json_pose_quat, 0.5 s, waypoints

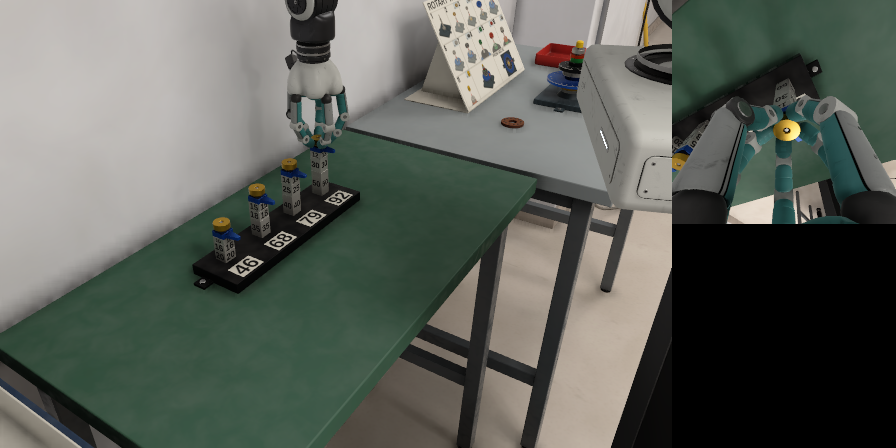R 574 -277 137, 0 0 -100, -97 23 0, 23, tips 0 -16 146, 17 -6 146, 13 17 146, -13 17 146, -16 -5 146. Base. Camera 295 741 599, 20 -83 -53, -97 -22 -2
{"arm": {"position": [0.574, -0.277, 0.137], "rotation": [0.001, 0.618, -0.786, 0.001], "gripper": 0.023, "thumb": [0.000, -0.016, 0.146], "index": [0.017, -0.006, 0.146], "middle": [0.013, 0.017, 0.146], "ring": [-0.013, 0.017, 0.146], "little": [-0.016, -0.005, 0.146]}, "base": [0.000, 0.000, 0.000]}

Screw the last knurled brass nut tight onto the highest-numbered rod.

{"arm": {"position": [0.574, -0.277, 0.139], "rotation": [-0.002, 0.699, -0.715, 0.001], "gripper": 0.026, "thumb": [0.000, -0.018, 0.145], "index": [0.018, -0.006, 0.146], "middle": [0.014, 0.019, 0.146], "ring": [-0.014, 0.018, 0.146], "little": [-0.017, -0.005, 0.146]}}
